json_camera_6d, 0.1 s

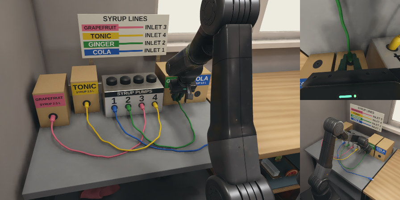R 126 -10 1052, -15 53 83, -97 8 -23, 17. Camera 575, 5 -86 -51
{"arm": {"position": [0.126, -0.010, 1.052], "rotation": [0.189, 0.843, -0.504, -0.970, 0.080, -0.231], "gripper": 0.017}}

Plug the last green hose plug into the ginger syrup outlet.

{"arm": {"position": [0.123, -0.016, 1.060], "rotation": [0.188, 0.845, -0.501, -0.970, 0.080, -0.230], "gripper": 0.000}}
